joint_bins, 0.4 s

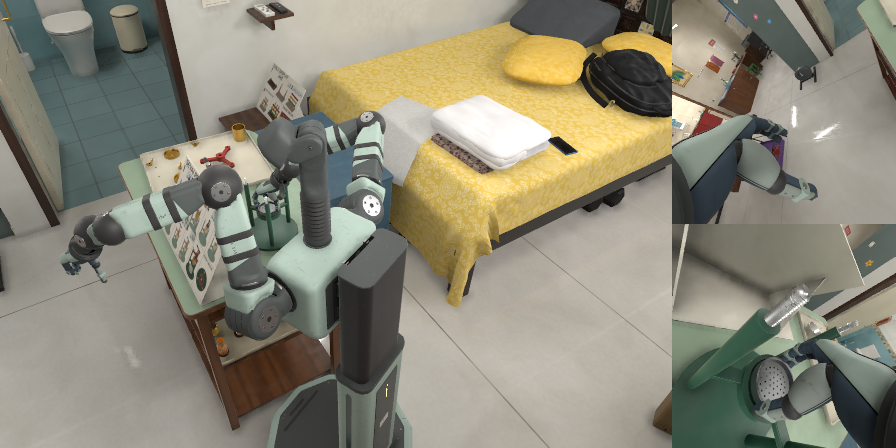R joints 134 60 37 121 39 11 -54, 482 -260 903, -1 0 -100, 96 30 -1, 58, tips 13 3 105, 20 73 105, 5 74 105, -9 37 47. L joints 163 -16 -55 110 -47 -25 6, 452 364 1146, 0 0 -100, -97 -25 0, 72, tips 12 3 105, 20 -82 106, 5 -82 105, -8 -34 55. Torso joints 688. Base. Camera -508 675 2032, 44 -59 -67, -81 -59 -2

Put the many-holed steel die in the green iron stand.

125 128 127 127 125 130 126 136 128 128 128 128 128 128 128 128 128 128 128 128 128 128 128 128 128 128 128 229 128 128 128 128 128 128 128 128 128 128 128 128 128 128 128 128
